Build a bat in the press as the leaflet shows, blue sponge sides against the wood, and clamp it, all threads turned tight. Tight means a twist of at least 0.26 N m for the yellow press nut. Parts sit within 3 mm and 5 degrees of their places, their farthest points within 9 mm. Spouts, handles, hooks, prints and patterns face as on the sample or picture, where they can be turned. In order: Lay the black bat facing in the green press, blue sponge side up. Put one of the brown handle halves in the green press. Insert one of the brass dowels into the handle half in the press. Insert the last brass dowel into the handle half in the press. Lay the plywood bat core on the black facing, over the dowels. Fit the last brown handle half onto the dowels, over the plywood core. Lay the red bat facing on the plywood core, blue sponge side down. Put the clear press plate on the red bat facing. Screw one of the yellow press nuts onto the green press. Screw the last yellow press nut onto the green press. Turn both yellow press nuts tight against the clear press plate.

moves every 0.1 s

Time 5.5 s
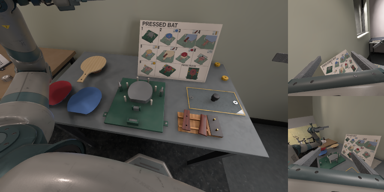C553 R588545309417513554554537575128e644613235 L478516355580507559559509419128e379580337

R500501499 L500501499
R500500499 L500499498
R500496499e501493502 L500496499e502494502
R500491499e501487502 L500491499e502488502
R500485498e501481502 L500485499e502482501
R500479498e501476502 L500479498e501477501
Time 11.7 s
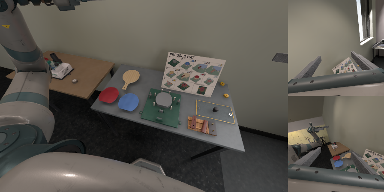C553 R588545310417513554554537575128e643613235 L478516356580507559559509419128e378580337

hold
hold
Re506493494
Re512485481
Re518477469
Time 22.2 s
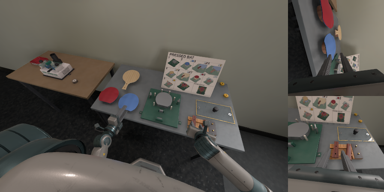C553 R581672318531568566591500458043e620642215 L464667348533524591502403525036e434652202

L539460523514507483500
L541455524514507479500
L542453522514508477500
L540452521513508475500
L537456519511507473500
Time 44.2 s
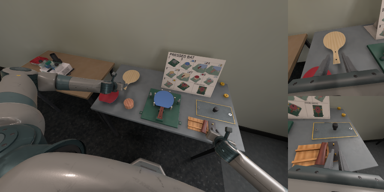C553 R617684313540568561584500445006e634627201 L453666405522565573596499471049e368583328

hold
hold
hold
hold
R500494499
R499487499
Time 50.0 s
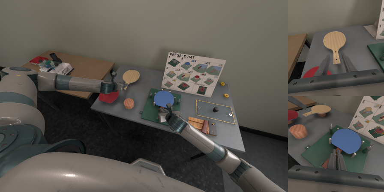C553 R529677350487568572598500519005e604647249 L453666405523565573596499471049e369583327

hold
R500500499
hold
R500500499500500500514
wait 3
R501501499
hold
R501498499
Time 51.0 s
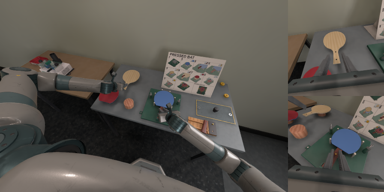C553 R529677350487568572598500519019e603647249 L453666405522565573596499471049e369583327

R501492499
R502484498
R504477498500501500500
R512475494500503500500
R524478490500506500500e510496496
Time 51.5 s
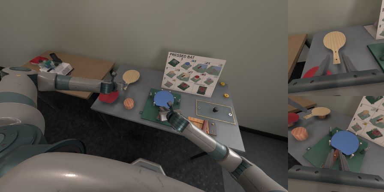C553 R530671349487568572598500518019e605645251 L453666405522565573596499471049e369583327

R539485483500510500500
R553493477501513500500
R564498473501516500503
R569503470501517500500
R571504470501518500500e529491456
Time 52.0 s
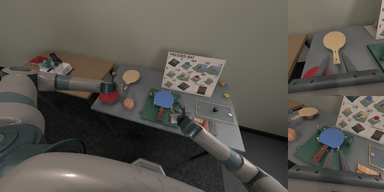C553 R549667341499568573600500501022e614643240 L453666405523565573596499471049e369583327

R570506469500518500500e528489455
R571506469500518499500e527487455
R571506468500518499500
R571506468501518499500
R571506468501518499500
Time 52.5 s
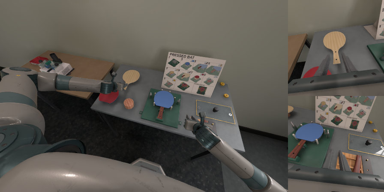C553 R577669329517568571597500477022e625638222 L453666405522565573596499471049e369583327

R571505468501518500500
R570505468501518500500
R566505470500517500500
R560505472500515499500
R550504477500513499500e514481477
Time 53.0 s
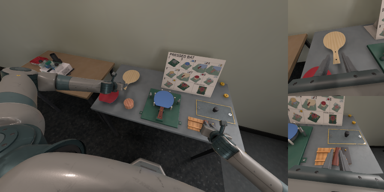C553 R603671317533567566589500455022e635628207 L453666405522565573596499471049e368583328

R537503482500509499500
R523502489500506500500
hold
hold
hold
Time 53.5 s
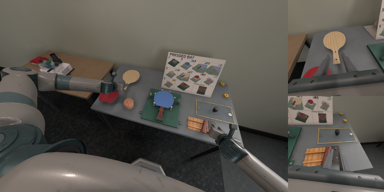C553 R613672313538567563585500448022e637624202 L453666405522565573596499471049e368583328

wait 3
R500501499
hold
R499501499
hold
hold
R500501499
hold
hold
R502505502
R505509507
R510518516
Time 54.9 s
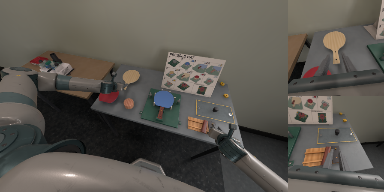C553 R613673314539567563585500448022e637624202 L453666405522565573596499471049e368583328

R514524523
R516527526501500500500
R515526524
R512521519
R509516514
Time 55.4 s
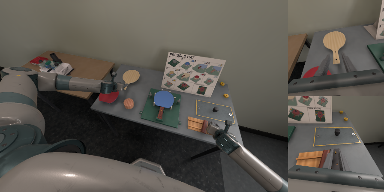C553 R619682323539567563585500448022e635627207 L453666405522565573596499471049e368583327

R506510508
hold
hold
hold
R499500499500500500478
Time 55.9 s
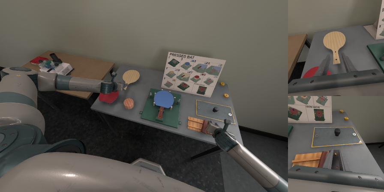C553 R620684325539567564585500448022e634628208 L453666405522565573596499471049e368583327

hold
hold
R500501499
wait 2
R500494499
R499487499
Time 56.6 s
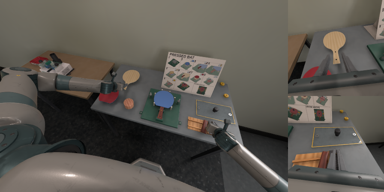C553 R620684325539567563585500448005e634628208 L453666405522565573596499471049e368583327

R494478500500499499500
R486472502500496499500
R470472505500492499500
R454476508500488500500
R439484511500484500500
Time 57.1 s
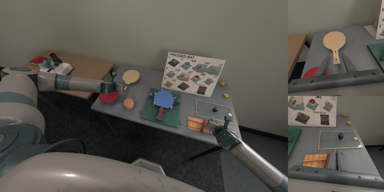C553 R613675326535567566589499453005e636627211 L453666405522565573596499471049e368583328

R430490513500482500500e486517522
R424496514500480500500e481521524
R421499514500480501500
R421500514500479501500
R421500513500479501500
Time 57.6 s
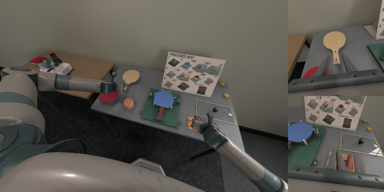C553 R584672332517567572597499477005e629634220 L453666405522565573596499471049e369583327

R421501512500479500500
R421501512501479500500
R421501512500479500500
R422501512500480501500e473514536
R428500511500481501500e474512535
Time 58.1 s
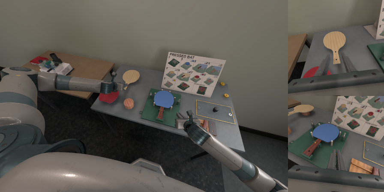C553 R553672338497567574600499505005e619641233 L453666405522565573596499471049e369583327

R437501509500483501500
R452500506500487500500
R467501503500491500500
R481500501
hold
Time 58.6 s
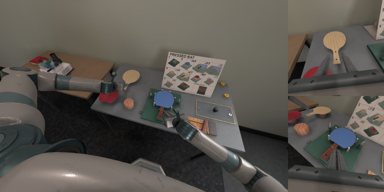C553 R535672340484567573598499522005e612644242 L453666405522565573596499471049e369583327

hold
hold
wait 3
R502500499
hold
hold
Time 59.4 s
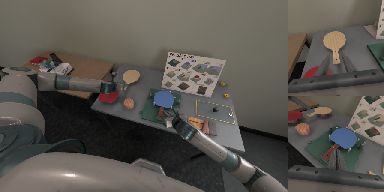C553 R534672340484567572597500522005e612644242 L453666405522565573596499471049e369583327

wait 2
R496501498
R491502497
R481504494
R475506493
R477509493
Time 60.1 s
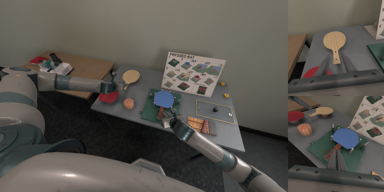C553 R529673339484567572597499522005e609646243 L453666405522565573596499471049e369583327

R483509495
R492507497
hold
R499502498
hold
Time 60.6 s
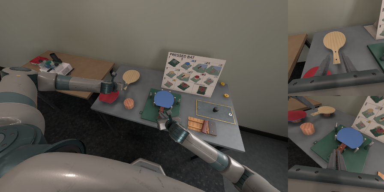C553 R525675338484567572597500522005e605648243 L453666405522565573596499471049e369583327

hold
hold
R501501499500500501500 L501503503
R501502499 L503508509
R501504499 L506516519
R501506499 L508523526
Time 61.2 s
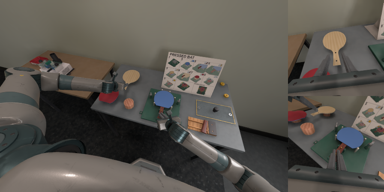C553 R525675339483567572597500522005e605648243 L454669409522565573596499471049e370584329

R501508499 L508526529500500501500
R501511499499500500500 L508525527
R501514498 L507520522
R501517499497500499500 L505515516
R500516499 L503509510
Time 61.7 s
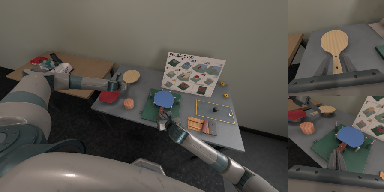C553 R525677339483567573597500522005e605648242 L456677419522565573596500471049e379589334

L502505505
R501510499498500500500
R501506499499500500500e498501499 L501501500500500500460
R501503498 L500501500500500500460
R501501498500500500500 L500500499500500500462
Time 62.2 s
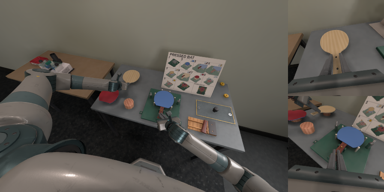C553 R525677339483567573597500522005e605649242 L457678419522565573596500471027e380590334

L500500499
hold
hold
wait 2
R500501499500500500514 L501493499
L501486498
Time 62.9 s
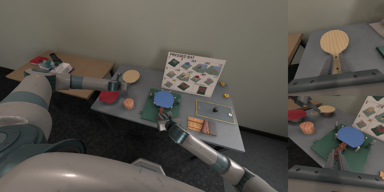C553 R525677338483567573597501522019e605649241 L457678419522565573596500471027e379590334

L505475494
R501499499 L511469487
R501494499 L522469474
R501488499 L533474461
R503480498 L543483450
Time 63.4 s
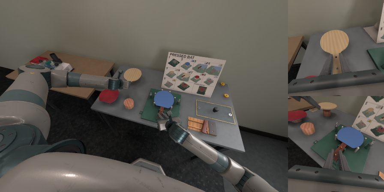C553 R525675338483567573597500522019e605648242 L463667411522565573596500471027e378585334

R507476497500502500500 L548491445
R518477493500505500500 L550497442e525515512
R531482489499509500500 L551499441
R547490484499513500500 L551500440
R559497479499517500524e520495469 L552501440
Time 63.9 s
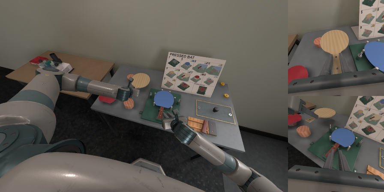C553 R535667335490567573599501513020e608647241 L482665388522565573596500471027e387592338

R568503476500520500500e522495461 L552501440
R571506474500521500500e523493457 L552501440
R573507474500522500500 L551501440
R573507474500522500500 L550500441
R573507474500522499500 L548501443
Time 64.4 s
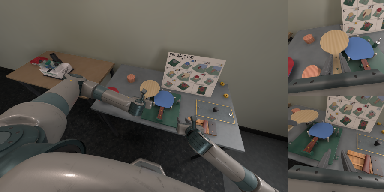C553 R562669325510568573599501485043e618643224 L502665366522565573596500471027e406604342

R572507473499521499500 L544500448
R572507473499521499500 L535501458
R571507473499521500500 L524501470
R564507475500520500500e517483470 L513501483
R555506478500517499500
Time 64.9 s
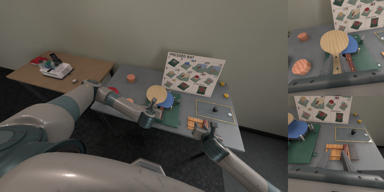C553 R590672316530568567591501458043e627636210 L513666352522565573596500471027e423614341

R541504483500513499500
R529503488500509499500
R516502493
hold
hold
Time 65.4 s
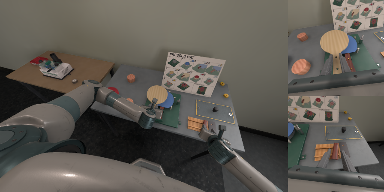C553 R599673312537568563586501449043e630632205 L514666352522565572596500471027e424614341

L499500499
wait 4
R497500500 L498501500
hold
L497501500
hold
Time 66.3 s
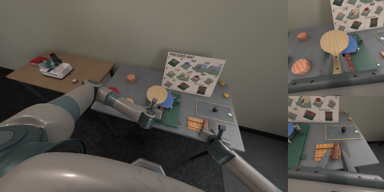C553 R599673312537568563586501449043e629633205 L514666352522565572596500471027e424614341

hold
hold
L506501498
L514501496
L527502493501500499500
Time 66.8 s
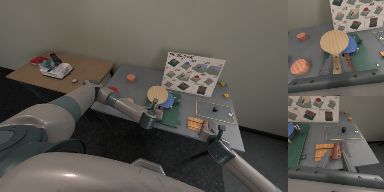C553 R599673312537568563586501449043e629633205 L516666352522565572596500471027e425614341

L536504491
L537511491
L531517492
L519521495
L510521497
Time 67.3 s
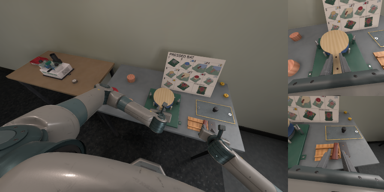C553 R599673312537568563586501449043e629633205 L528671349522565573596500471027e437619339

L503516499
hold
hold
hold
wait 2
R501504503 L498501499501501500500
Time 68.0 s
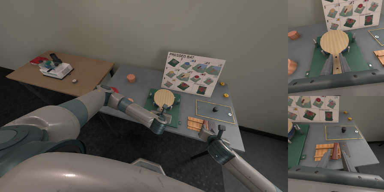C553 R599673312537568563586501449043e629633205 L528674349522565573596500471027e438621338

R504509508 L498502499
R509517517 L498504499
R513524523 L499505499
R515526526 L499507499500500500500
R513526524 L500509499e502498501
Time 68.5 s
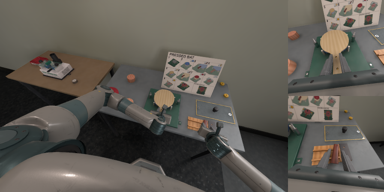C553 R603679318537568563586500449043e629634208 L528675349523565573595500470027e438621337

R510521519500499500500 L499511499499500500500e502499501
R507516514 L499513500499500500500
R504510508 L499513499
L499513500498500501500
L499515500
